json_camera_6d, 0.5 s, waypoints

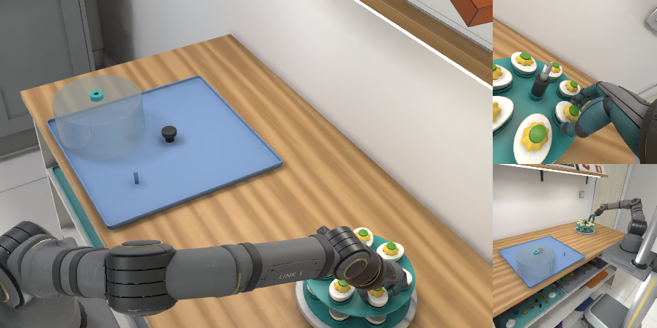R 230 226 1182, -7 64 77, 96 -16 22, 31, tips 12 16 104, 20 59 106, 6 60 106. Base. Camera 1021, 0 -77 -64
{"arm": {"position": [0.230, 0.226, 1.182], "rotation": [-0.267, -0.754, 0.600, 0.961, -0.163, 0.224], "gripper": 0.031, "thumb": [0.012, 0.016, 0.104], "index": [0.020, 0.059, 0.106], "middle": [0.006, 0.060, 0.106]}, "base": [0.000, 0.000, 0.000]}

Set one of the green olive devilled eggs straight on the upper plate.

{"arm": {"position": [0.233, 0.226, 1.183], "rotation": [-0.297, -0.750, 0.591, 0.951, -0.178, 0.252], "gripper": 0.027, "thumb": [0.012, 0.019, 0.104], "index": [0.020, 0.059, 0.105], "middle": [0.006, 0.058, 0.105]}, "base": [0.000, -0.001, 0.000]}
